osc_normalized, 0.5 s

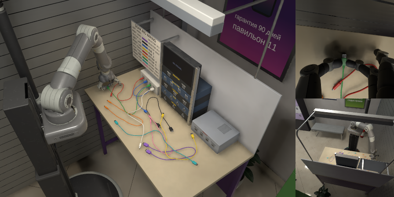R 388 550 18, 4 22 -97, 96 27 10, 8, tips 0 -19 159, 30 95 176, 0 13 160, -30 94 176. Camera 146 -994 1338, 25 68 -69, 94 -35 0

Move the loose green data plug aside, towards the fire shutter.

[-0.034, 0.098, -0.062, 0.006, -0.004, 0.024, 1.00, 0.000, 0.007, -0.001, 0.000, 0.008, -0.002, 0.000, -0.015, -0.008, 0.000, 0.008, -0.008]
